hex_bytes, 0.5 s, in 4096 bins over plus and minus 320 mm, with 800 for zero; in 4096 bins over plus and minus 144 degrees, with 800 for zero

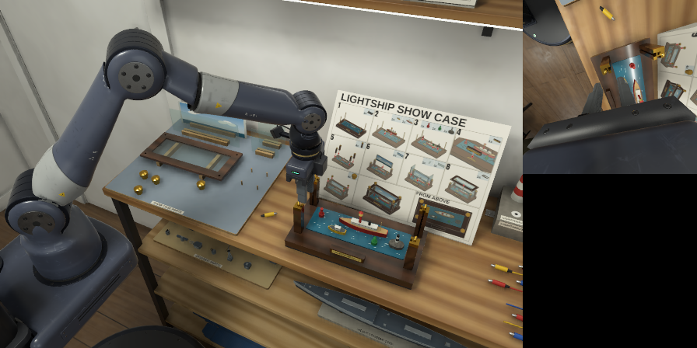R 59 713 744, 0 100 0, 46 0 89, 30. Base. Camera 877, -4 66 75, 100 6 0

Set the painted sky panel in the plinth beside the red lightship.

90D8B1815800800800BB4800800800
